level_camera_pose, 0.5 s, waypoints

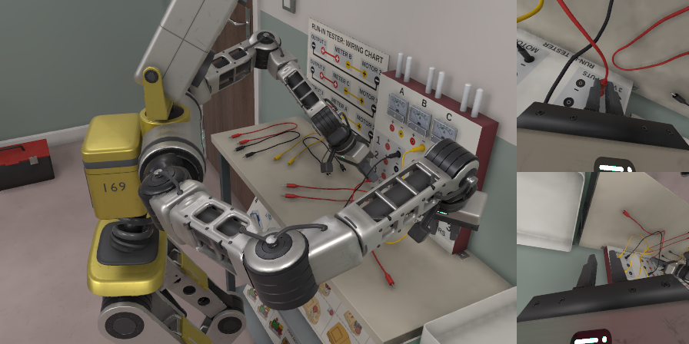R 321 564 720, 24 88 40, -86 0 50, 23. L 290 724 1156, 61 79 4, -40 26 88, 10. Base. Camera 798, -1 52 85, 100 1 0
R580641430524588540414500550023 L572681539561579504460526588010 B500500500

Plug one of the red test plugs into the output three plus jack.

L576681541561579504460526588000 B499500500
